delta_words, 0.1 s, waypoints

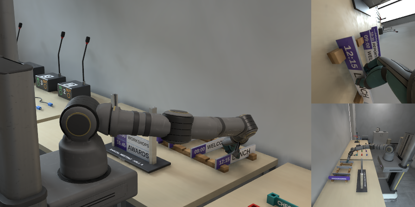R 296 663 1486, 40 85 34, -63 -1 78, 5, tips 12 29 105, 20 47 106, 5 47 106. Base. Camera 698, 0 30 95, 100 -1 0

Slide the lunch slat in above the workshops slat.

R right 1 tipleft 1 close 5t501508498i500497499m500498498 B500499500
